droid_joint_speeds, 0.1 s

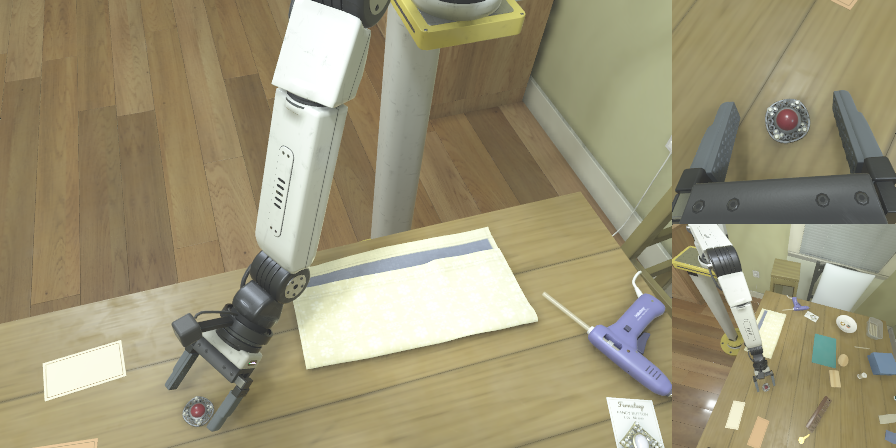R joints 47 78 79 16 -35 171, 517 -477 784, 45 -70 -55, -83 -55 3, 68. Camera 834 -384 1490, -60 17 -79, 27 96 0

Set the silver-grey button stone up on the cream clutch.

[0.01, 0.13, -0.12, -0.01, -0.01, 0.01, 0.00]
